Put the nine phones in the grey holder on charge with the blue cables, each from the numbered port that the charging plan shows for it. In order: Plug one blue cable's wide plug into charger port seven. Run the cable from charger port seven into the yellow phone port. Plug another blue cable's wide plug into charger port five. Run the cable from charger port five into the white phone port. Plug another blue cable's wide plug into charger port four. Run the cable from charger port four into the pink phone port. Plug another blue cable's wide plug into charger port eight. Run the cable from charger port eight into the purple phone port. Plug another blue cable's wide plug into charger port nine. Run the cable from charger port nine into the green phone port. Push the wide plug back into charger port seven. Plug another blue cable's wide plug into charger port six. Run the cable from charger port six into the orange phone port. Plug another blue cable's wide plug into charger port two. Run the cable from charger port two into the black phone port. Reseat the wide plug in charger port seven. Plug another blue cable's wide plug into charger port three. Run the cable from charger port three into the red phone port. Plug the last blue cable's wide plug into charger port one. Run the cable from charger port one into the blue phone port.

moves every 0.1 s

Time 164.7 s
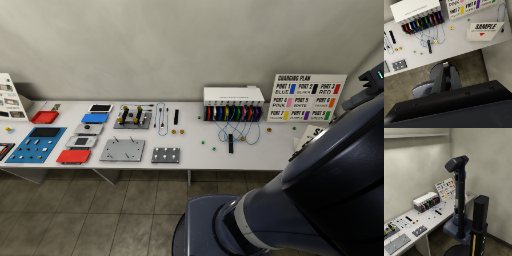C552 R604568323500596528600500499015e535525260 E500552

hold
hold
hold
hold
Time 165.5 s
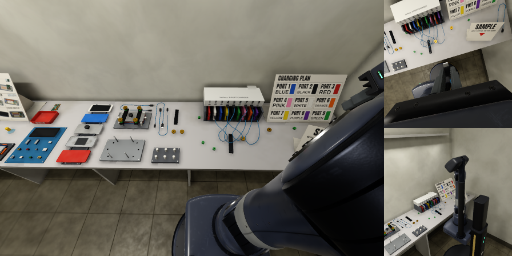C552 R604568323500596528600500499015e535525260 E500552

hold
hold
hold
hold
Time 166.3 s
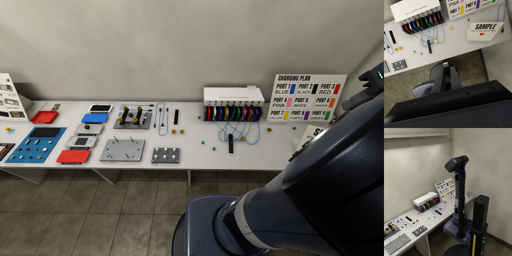C552 R604568323500596528600500499015e535525260 E500552

hold
hold
hold
hold
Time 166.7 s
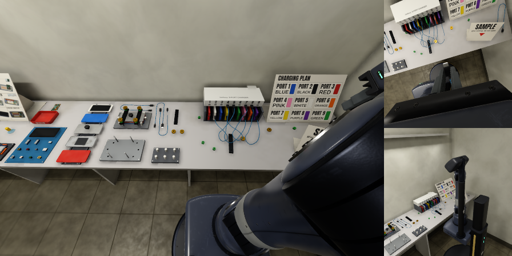C552 R604568323500596528600500499015e535525260 E500552

hold
hold
hold
hold
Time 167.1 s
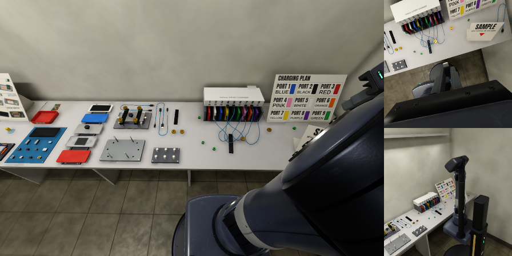C552 R604568323500596528600500499015e535525260 E500552

hold
hold
hold
hold
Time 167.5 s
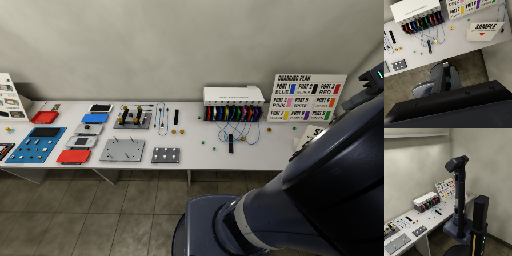C552 R604568323500596528600500499015e535525260 E500552

hold
hold
hold
hold
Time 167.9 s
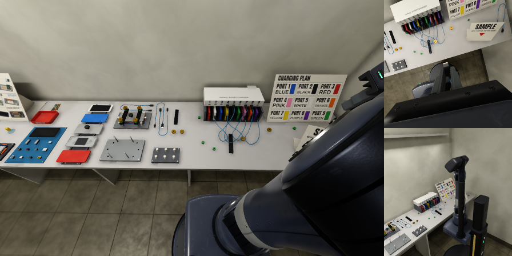C552 R604568323500596528600500499015e535525260 E500552

hold
hold
hold
hold
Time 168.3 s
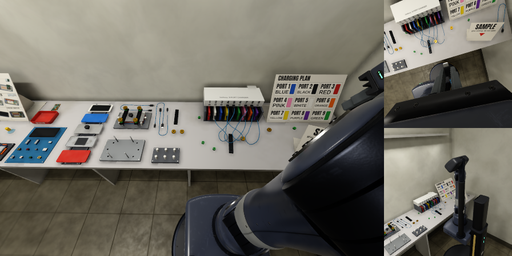C552 R604568323500596528600500499015e535525260 E500552

hold
hold
hold
hold
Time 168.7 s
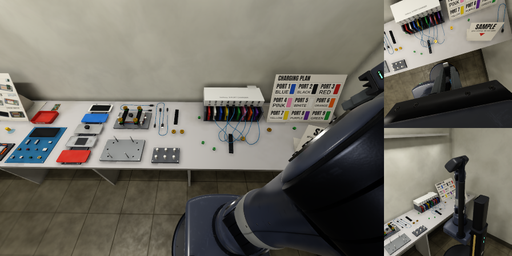C552 R604568323500596528600500499015e535525260 E500552

hold
R500505500
R500511500
R501518500
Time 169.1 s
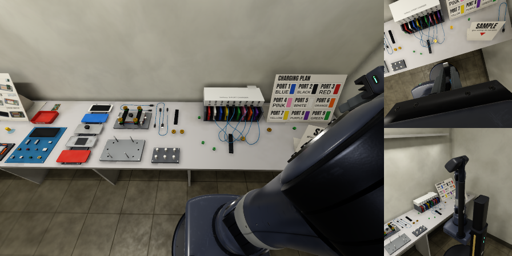C552 R604572323500596528600500499015e534525260 E500552

R501525501500500499500
R501533502
R500538505
R500543510
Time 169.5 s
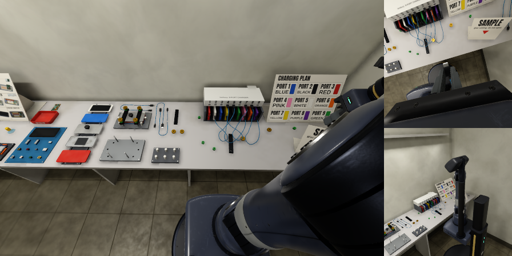C552 R604587325501596528600500499015e534525260 E500552

R500548515499500500500
R501550521
R501548527499500500500
R501545534
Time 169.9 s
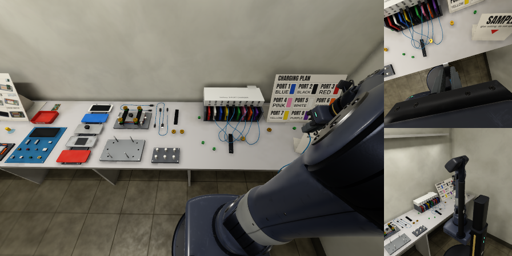C552 R604609335500597526600500499015e542525265 E500552

R501542540499500500500
R502537545499500500500
R502535549499500500500
R501534552499500500500
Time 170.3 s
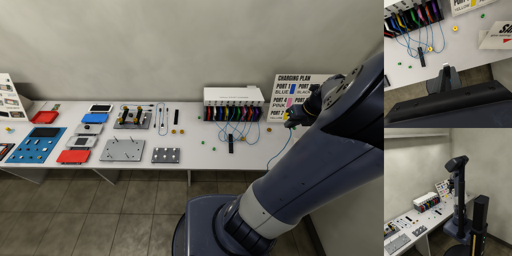C552 R604626355500597523600500499015e555528281 E500552

R501532552
R503530553500500499500
R505528552500500500500
R507527551500500500500
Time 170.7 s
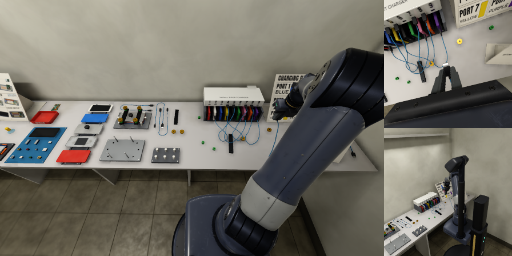C552 R606640377500598522600500499015e565537301 E500552

R509526550500500500500
R510524548
R511523545
R511519539
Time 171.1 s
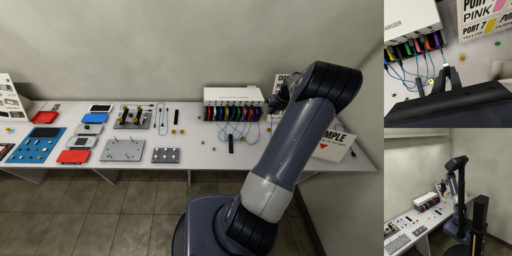C552 R609650395500598521600500499015e572551319 E500552

R511515533
R510512526
R508510520
R506506514
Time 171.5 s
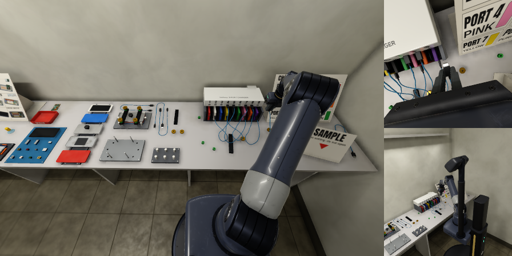C552 R614657408500598521600500499015e576562328 E500552

R503503509
R501501504
hold
hold
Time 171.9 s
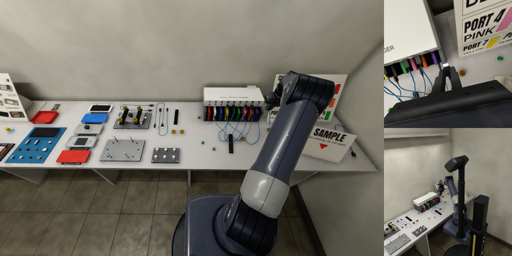C552 R614657410500598522600500499015e577565330 E500552

hold
hold
hold
R500498498
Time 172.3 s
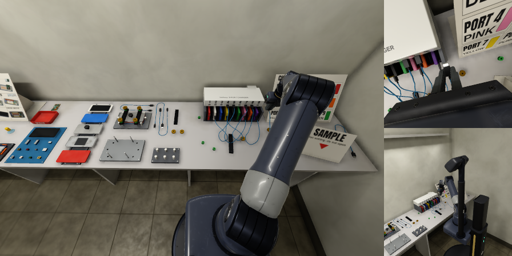C552 R614657410500598522600500499015e577565330 E500552

hold
hold
hold
hold
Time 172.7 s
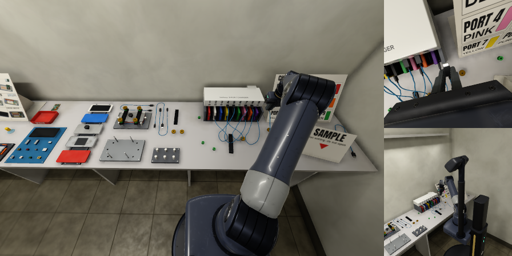C552 R614657410500598522600500499015e577564329 E500552

hold
R496502501
R492505504
R488509507
R485511510499500500500
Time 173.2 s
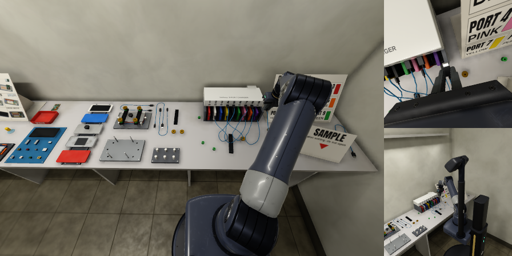C552 R611660412500598522600500499015e576566331 E500552

R484512511
R485510512
R491506510500500500500
R495502508
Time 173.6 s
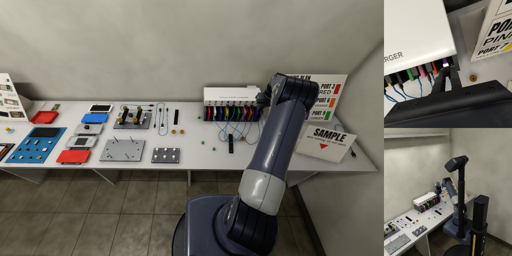C552 R606664417501598520600500499015e574570335 E500552

R498501506
R500499506
R500499506
R500499506
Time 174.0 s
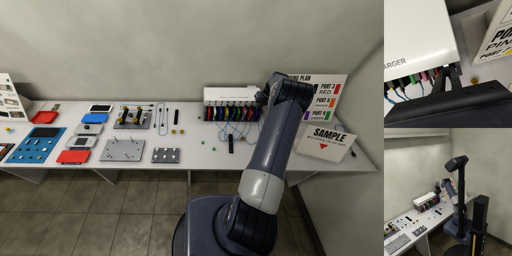C552 R605665420500598520600500499015e574573337 E500552

R500498506
R500498508
R500499509
R500499510
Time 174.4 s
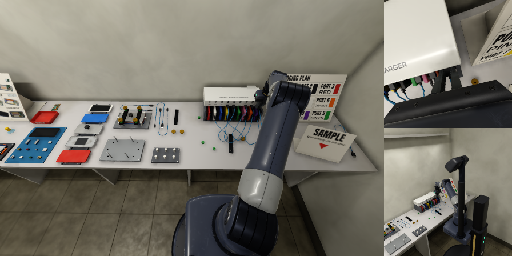C552 R605665422500598519600500499015e574576339 E500552

R500499508
hold
R500499507
hold
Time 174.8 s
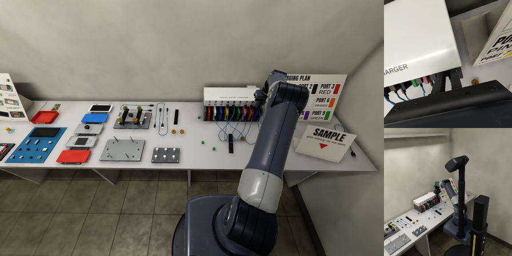C552 R605665423500598518600500499015e574577340 E500552

hold
R500499505
R500499503
R500499501
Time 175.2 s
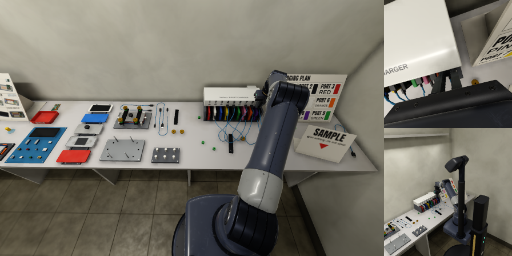C552 R605665423500598519600500499015e574576339 E500552

R500499500501500500511
R499499500501500500500
R499499499
hold
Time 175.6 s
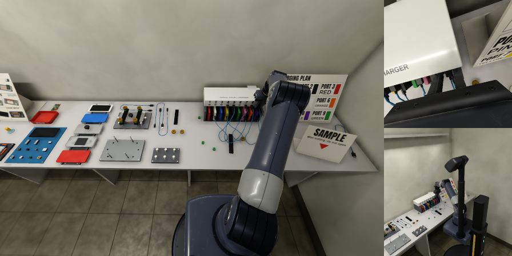C552 R605665422500598520600500499026e574575338 E500552

hold
R500496498
R500492497
R500487493
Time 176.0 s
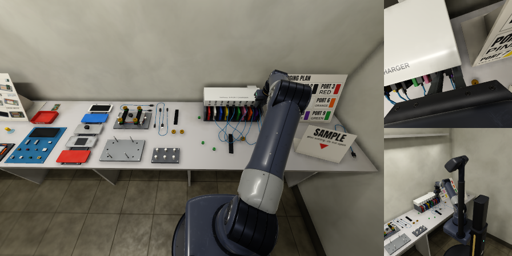C552 R605663422500598520600500499026e573574338 E500552

R500483490
R500480487
R499482486
R499486487
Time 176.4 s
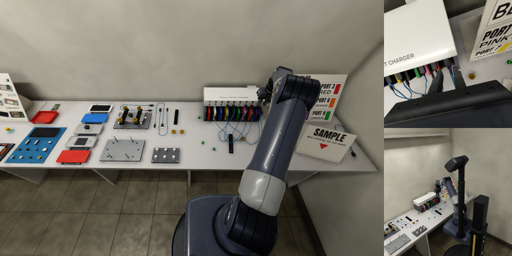C552 R605657418500598520600500499026e572566333 E500552

R500491491
R500495495
hold
hold
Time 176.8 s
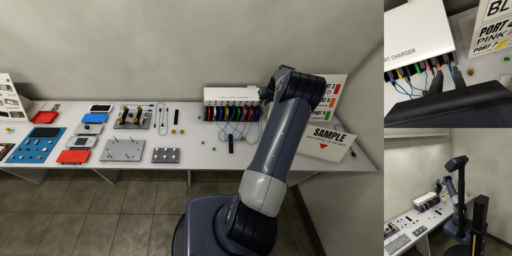C552 R605653415500598520600500499026e572564331 E500552

R501498494499504499518
R503497488498510497500
R505496481497516495500
R507497474496523494500
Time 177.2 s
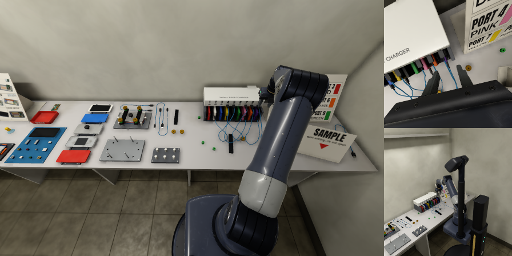C552 R606653410507598517599496485044e571560329 E500552

R510497465493531493500
R511497458491536493500
R512498455489540494500
R513499453487542495500
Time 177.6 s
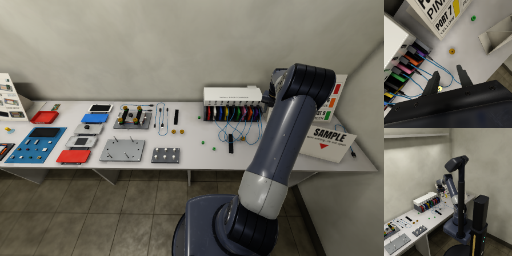C552 R610652396520598500582484445044e569556326 E500552

R513503451486542497500
R512505451486542500500
R511509450487541503500
R509515449489539506500
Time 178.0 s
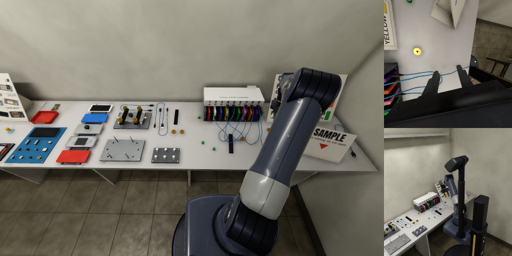C552 R616653375513594469534467412044e575559326 E500552

R507521447491538508500
R506525446493537510500
R505528445495536511500
R504529446497535512500
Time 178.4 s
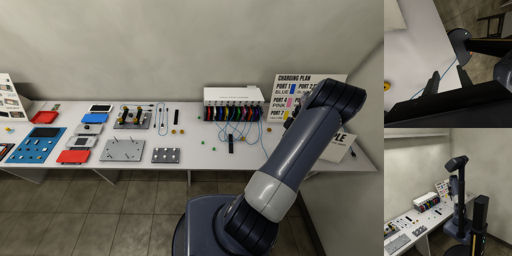C552 R619665349475588460482455412044e589564320 E500552

R504530446499536512500
R504530450501535512500
R501533456503534513500
R498535463506533513500
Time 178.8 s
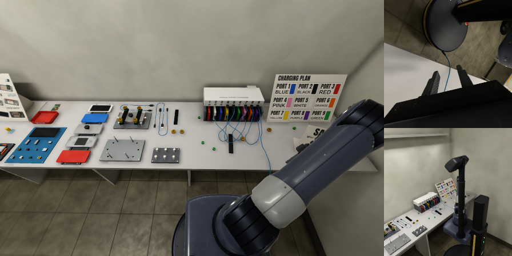C552 R621679328442580484448449432044e606569306 E500552

R496537472509531513500
R495536481512528512500
R493534488512523511500
R493528495511518508500
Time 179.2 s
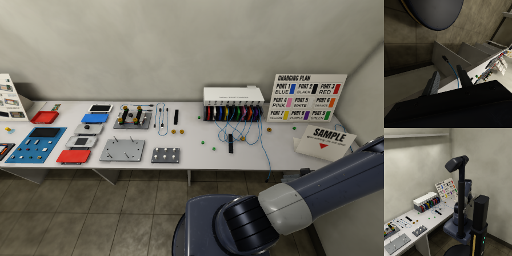C552 R618695319429566524433446449044e621582291 E500552

R494520499508513505500
R496513499506508503500
hold
R499501500501501500500
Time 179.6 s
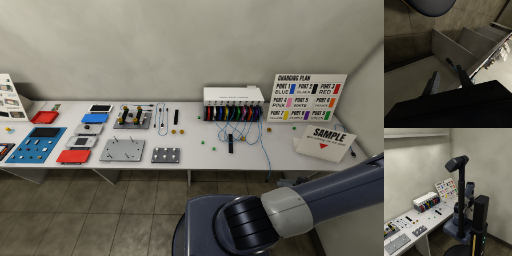C552 R617701318430559539429447454044e625589286 E500552

hold
R500500499
R499500500500500500484
R497501501504498500500
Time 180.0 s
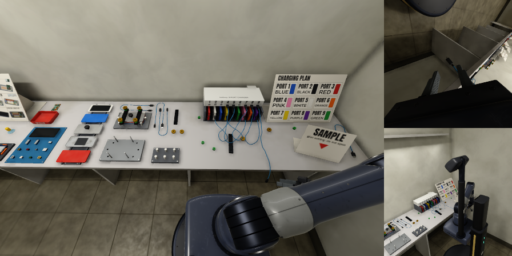C552 R617701318430559540429447454044e625589286 E500552

R495503501510496499500
R492507502517494500500
R489509503523491501500
R488509503526489503500
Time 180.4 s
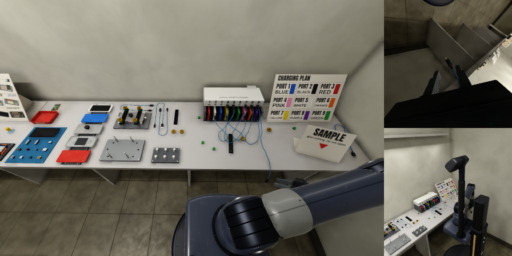C552 R614704319426549546434460436035e627597285 E500552

R488509503526488504500
R491507502519491504500
R493505501512494504500
R496502500506497502500
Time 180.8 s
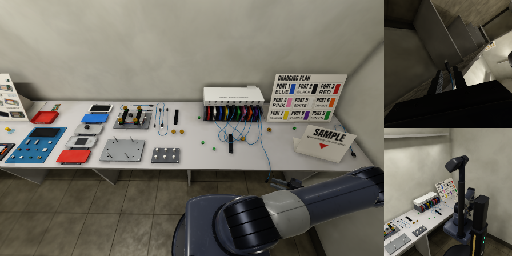C552 R610707320417531547446477419028e629611285 E500552

hold
R500499500500500500500
hold
R499500500500500500497
R496500502500500501500
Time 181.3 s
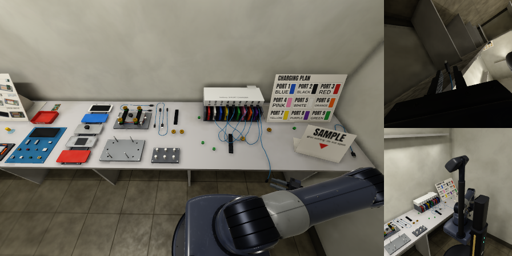C552 R610708320416528546447479418025e629612286 E500552

R493501504500499502500
R491502506500499502500
R489502507501500502500
R490502505
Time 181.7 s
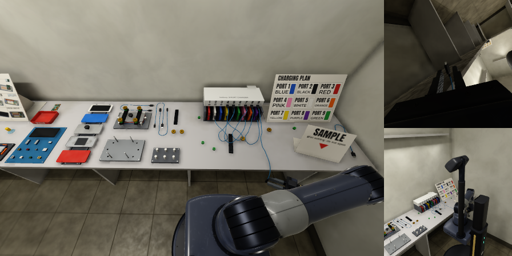C552 R606708323415526546449478417025e629613288 E500552

R493502503
R496501502
hold
hold
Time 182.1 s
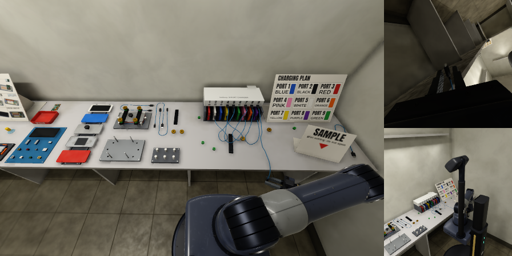C552 R604709324415525546449478417025e628614289 E500552

R500499500500500500475
hold
hold
R499500499
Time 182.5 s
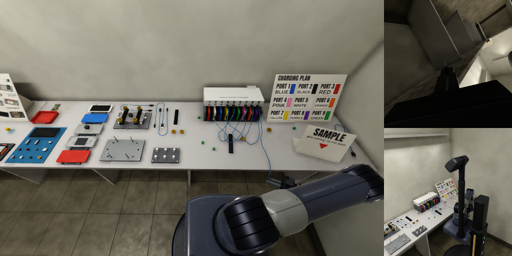C552 R604709324415525546449478417006e628614289 E500552

hold
hold
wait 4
R499500501
hold
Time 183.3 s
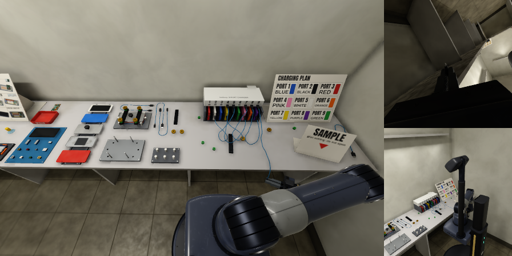C552 R604709324415525546449478417006e628614289 E500552

hold
hold
R499498500499503499500
R499496499497506497500
R500490498492508495500
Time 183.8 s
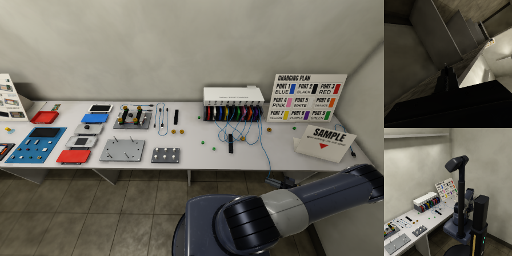C552 R604709324417527548446478419006e628611288 E500552

R500482498487507493500
R499473498480504491500
R499466499473500489500
R500460501469493487500
